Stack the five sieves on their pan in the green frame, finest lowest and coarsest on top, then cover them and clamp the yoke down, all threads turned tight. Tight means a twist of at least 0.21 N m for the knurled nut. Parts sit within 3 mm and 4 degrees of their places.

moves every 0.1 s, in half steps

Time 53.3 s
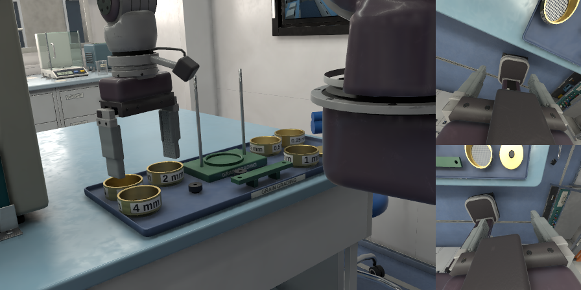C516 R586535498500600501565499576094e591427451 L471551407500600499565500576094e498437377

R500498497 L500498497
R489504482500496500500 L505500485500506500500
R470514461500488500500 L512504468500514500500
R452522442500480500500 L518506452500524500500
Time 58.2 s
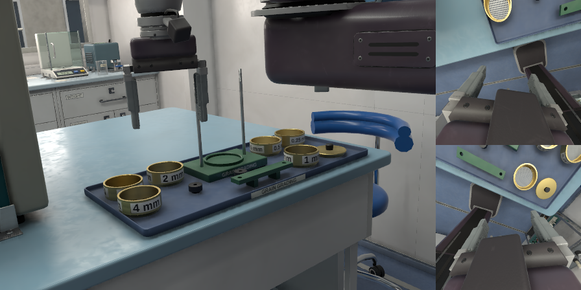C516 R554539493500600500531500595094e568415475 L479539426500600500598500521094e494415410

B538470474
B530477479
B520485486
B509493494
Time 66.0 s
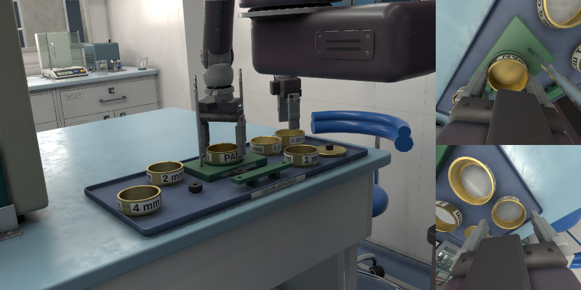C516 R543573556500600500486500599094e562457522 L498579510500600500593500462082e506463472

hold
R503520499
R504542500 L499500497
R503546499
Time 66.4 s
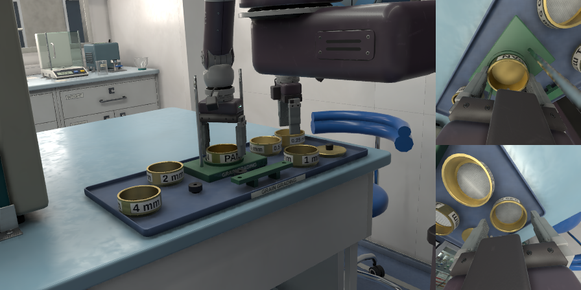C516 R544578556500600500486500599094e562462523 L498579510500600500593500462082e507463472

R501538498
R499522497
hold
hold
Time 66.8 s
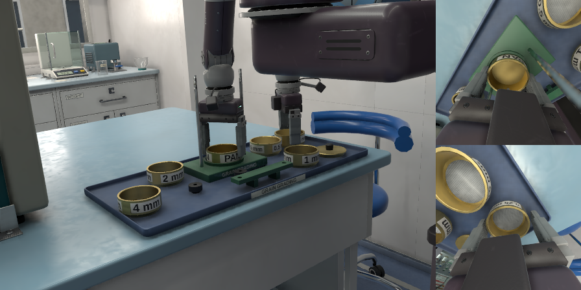C516 R544584556500600500486500599094e561467523 L498579510500600500593500462082e506463472

R499496497500500500478 L499500497500500500512
hold
hold
hold
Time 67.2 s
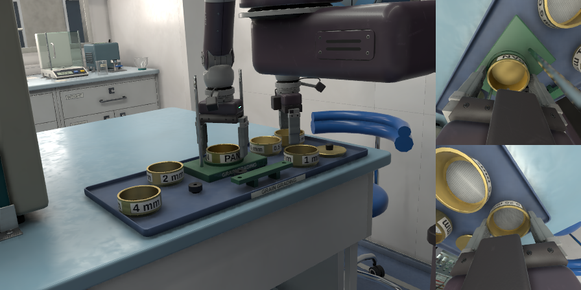C516 R544584556500600500486500599083e561467523 L498579510500600500593500462094e506464472

hold
hold
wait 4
R500464496 L499470497
R499436497 L504442493
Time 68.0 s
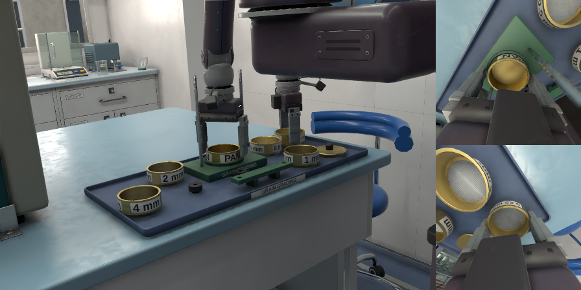C516 R544581556500600500486500599083e561464523 L498577510500600500593500462094e507461472

R493432496 L518444473
R484444491 L533462454
R474464457 L542478441
R465482420 L544494431
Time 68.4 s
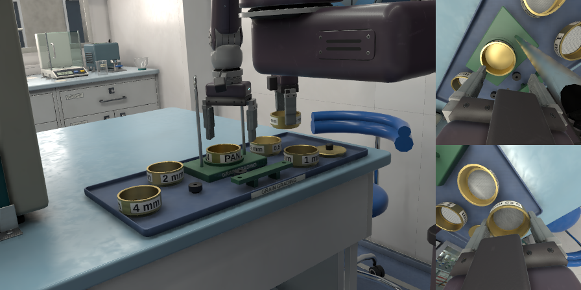C516 R540569552500600500486500599083e560453519 L504568502500600501593501463094e511449468

R460488404 L526500421
R459488401500498500500 L503502417
R462490400 L466502421
R462490400 L435504433
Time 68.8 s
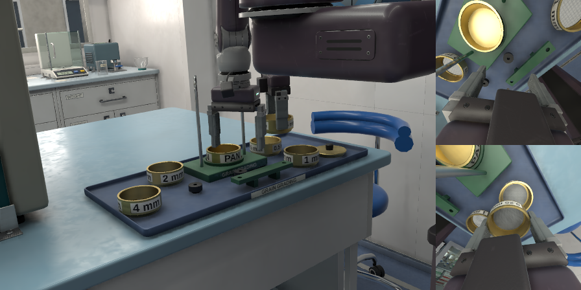C516 R532567531500600501486499599083e551447508 L505568485500600501593500462094e509444464

R462490400 L413506455
R462490400 L403506480
R461490402 L405504510
R461490407 L407504535
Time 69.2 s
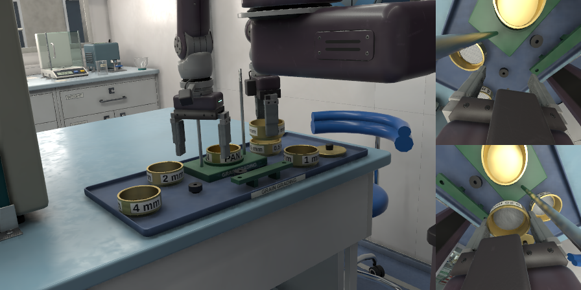C516 R524566512500600501486499599083e543443495 L488570479501600500593499462094e494446460

R452492422 L409504547
R441496446 L417506549501502503500
R437502485 L436514540
R441506524 L458520525
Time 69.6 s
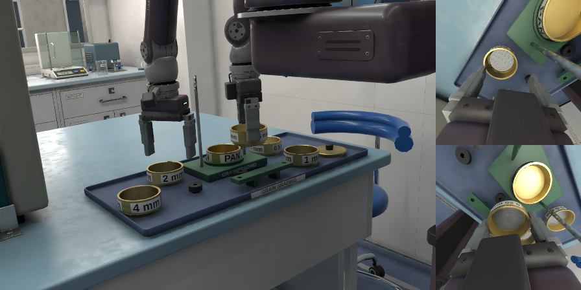C516 R511565498501600500486500599083e536444486 L467572489501600500592499462094e485454460

R447508546 L479514513
R454506552
R461504549
R468504540
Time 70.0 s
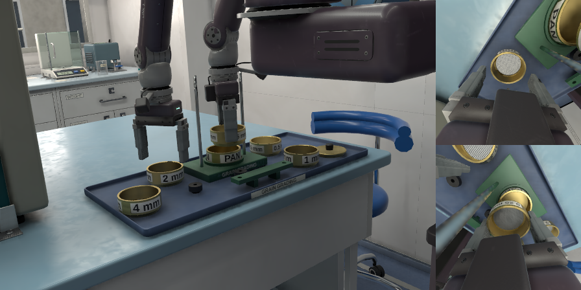C516 R500567509500600499486501599083e534451490 L465574491500600500592500462094e484457461

R483502522
hold
hold
hold
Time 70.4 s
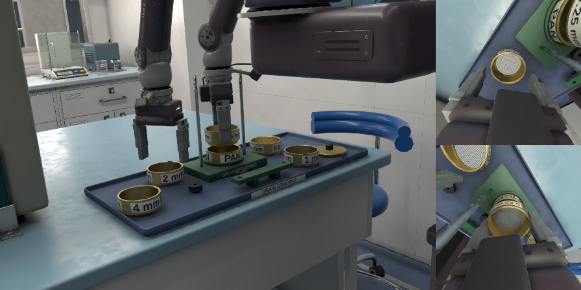C516 R497567512500600500486500599083e533453492 L465574491500600501592500462094e484457461

hold
R503498499
R503500499 L502498501
hold
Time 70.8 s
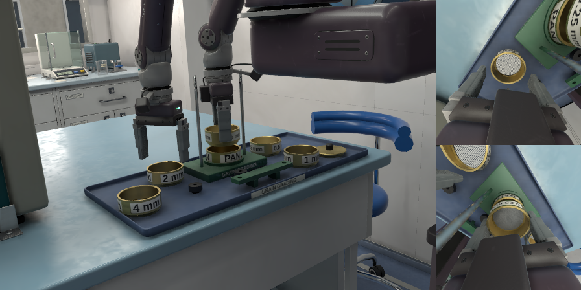C516 R497567512500600500486500599083e533454492 L465574491500600501592500462094e484457461

R503498499
L503498499
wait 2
R501506498
R501514498
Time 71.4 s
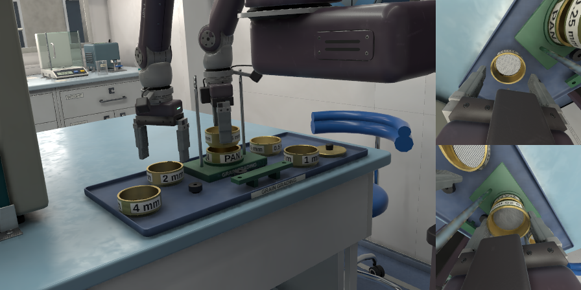C516 R497569512500600500486500599083e533454492 L465574491500600501592500462094e484457461

R501514498
R501512498
R501512498
R503512499
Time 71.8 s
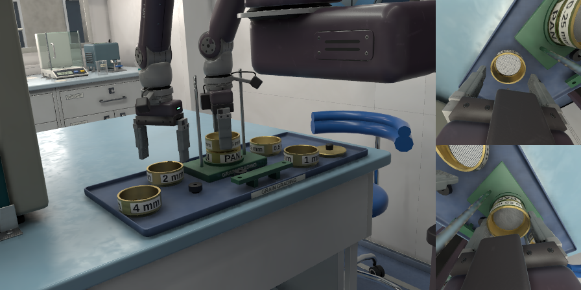C516 R497572511500600500486500599083e532457492 L465574491500600501592500462094e484457461

R503506499
hold
hold
R501498498500500500511
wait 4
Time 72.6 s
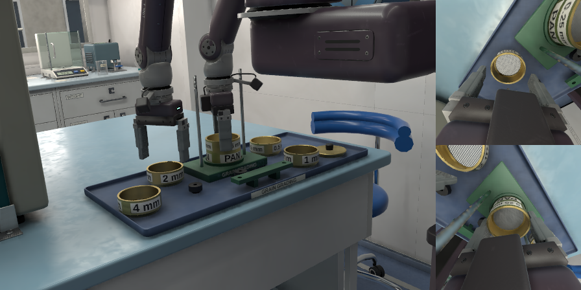C516 R497573511500600500486500599083e532458492 L465574491500600501592500462094e484457461

hold
hold
hold
R503482499
R503454499
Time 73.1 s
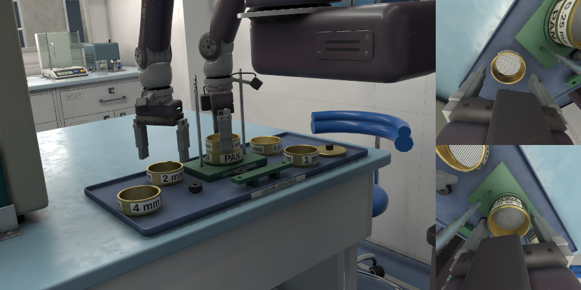C516 R497571511500600500486500599094e532457492 L465574491500600501592500462094e484457461

R512442486
R531454462
R548472444
R560490439
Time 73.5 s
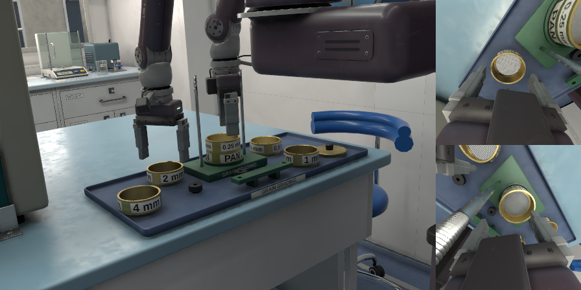C516 R503562504499600500486500599094e535445488 L465574491500600500592500462094e484457461

R573502461
R586510498
R589514534
R580516561
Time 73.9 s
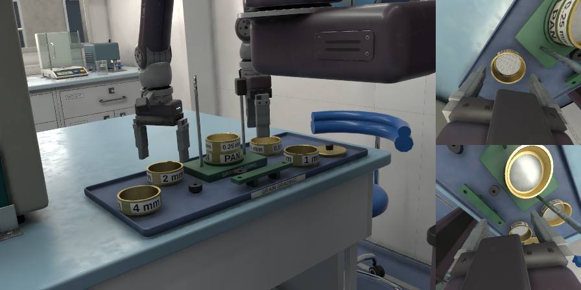C516 R520564503499600500486500599094e541441491 L465574491500600501592500462094e484457461

R558518581
R532518594
R509518602
R495518603
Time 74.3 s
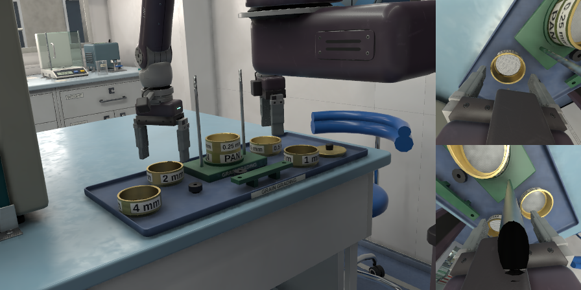C516 R528568524500600499486501599094e548447504 L465574492500600501592500462094e484457461

R489520588
R492526562
R496522535
R499510513
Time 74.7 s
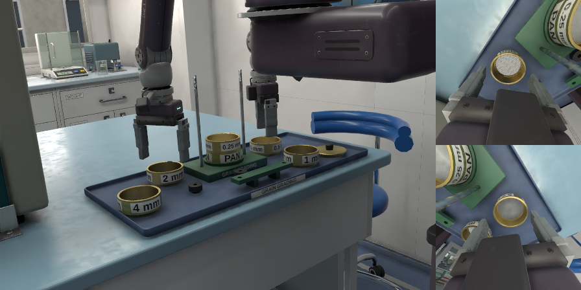C516 R526573538500600499486501599094e549456511 L465574492500600500592500462094e484457461

hold
R500498500
hold
R500510500
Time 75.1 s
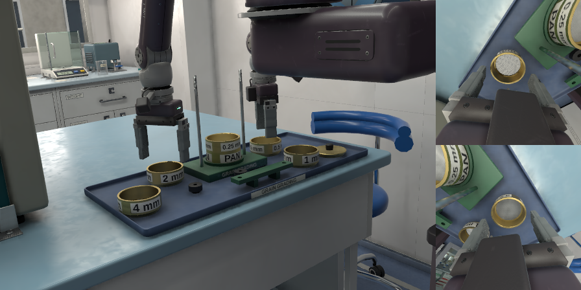C516 R526573539500600500486500599094e549456512 L465574491500600501592500462094e484457461

R498530499
R498542499
R498542499
R501528498502502501500
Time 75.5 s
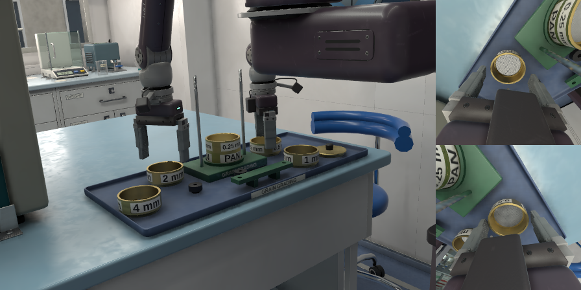C516 R525581539500600500486500599094e548464513 L465574492500600501592500462094e484457461

R502510497
hold
R501498498
R501498498500500500478
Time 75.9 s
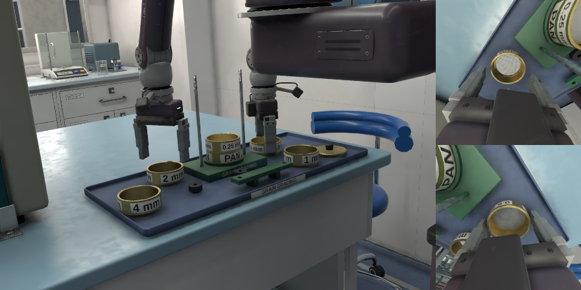C516 R525583539500600500487500599094e548465513 L465574491500600501592500462094e484457461

hold
hold
hold
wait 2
R500470500
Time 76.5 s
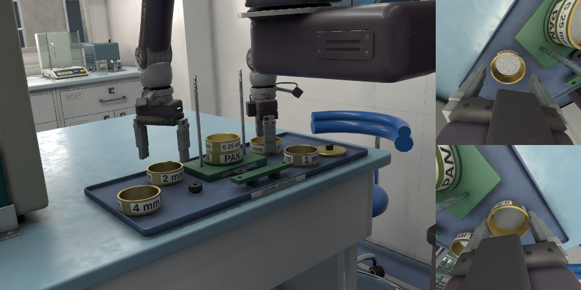C516 R525583539500600500487500599083e548465513 L465574492500600501592500462094e484457461

R502442497
R506432473
R508436445
R511452424
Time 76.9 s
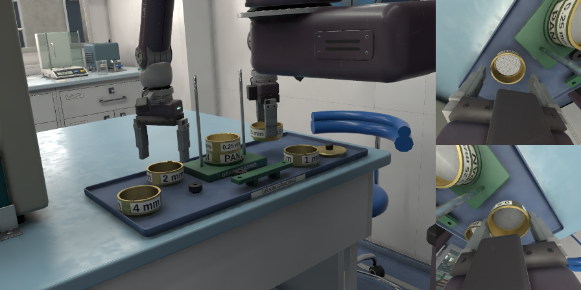C516 R526571533499600501487499599083e549451508 L465574492500600500592500462094e484457461

R514470411
R508476405
R496476406
R473478414
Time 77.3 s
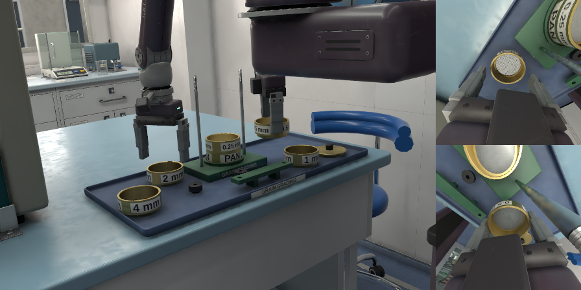C516 R527565516500600501487499599083e546442497 L465574491500600500592500462094e484457461

R451478424
R433480439
R423482457
R427488486
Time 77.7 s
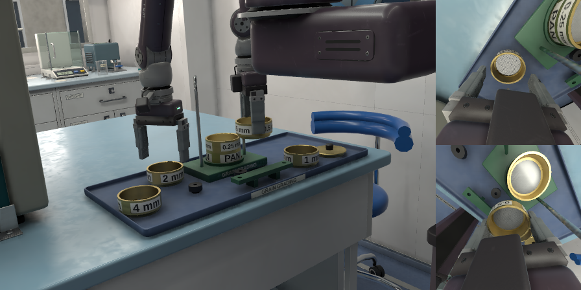C516 R513561500500600501487499599083e539440486 L465574491500600501592500462094e484457461

R437492515
R447496537
R455500548
R464500544
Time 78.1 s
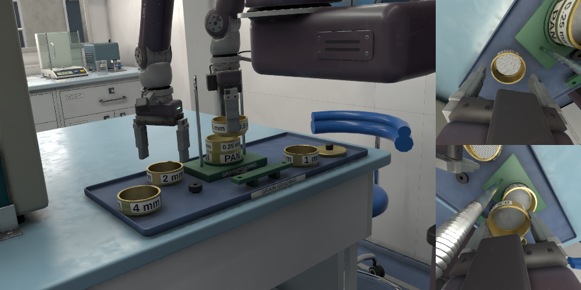C516 R501560506500600500486500599083e535445488 L465574491500600501592500462094e484457461

R471500534
R484498521
hold
R503498499
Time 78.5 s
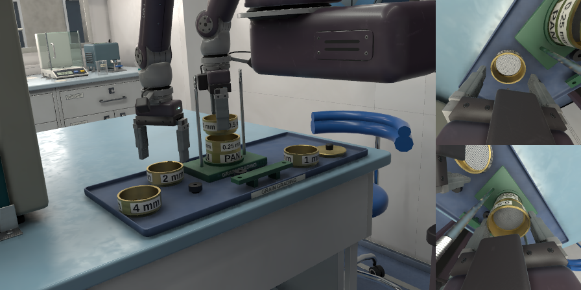C516 R496560511500600500487500599083e534448491 L465574491500600501592500462094e484457461

hold
R503500499
R503506499
R504512500
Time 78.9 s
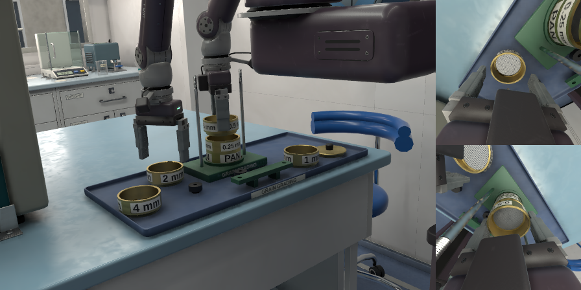C516 R497561511500600500487500599083e534449491 L465574491500600501592500462094e484457461

R504514500
R504514498
R504512498
R501510498
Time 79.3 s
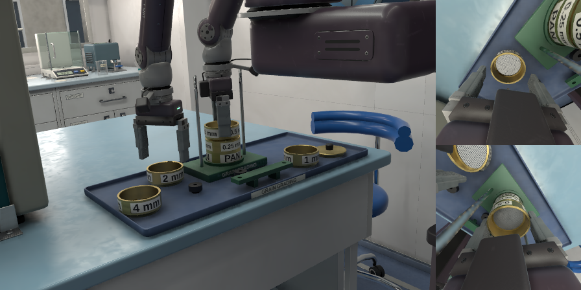C516 R497564511500600500487500599083e534452491 L465574491500600501592500462094e484457461

R501506498
hold
hold
R503500499500500500511
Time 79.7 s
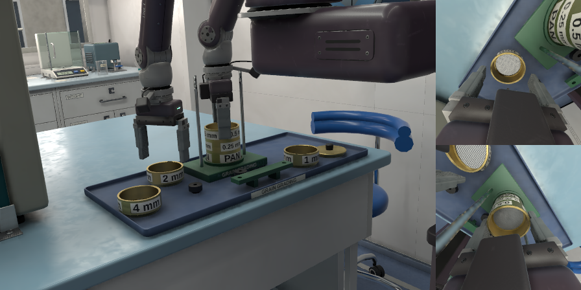C516 R497566511500600500487500599083e533452491 L465574491500600501592500462094e484457461

hold
hold
hold
R501482498
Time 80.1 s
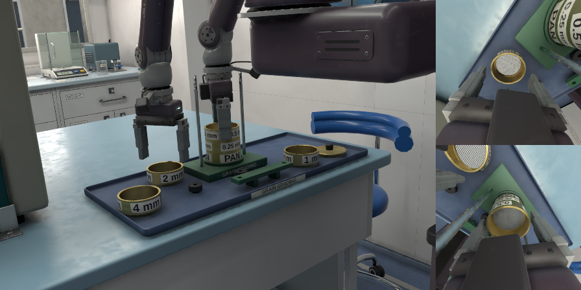C516 R497566511500600500487500599094e534452491 L465574491500600501592500462094e484457461

R501456498
R509446489
R523452472
R537468454
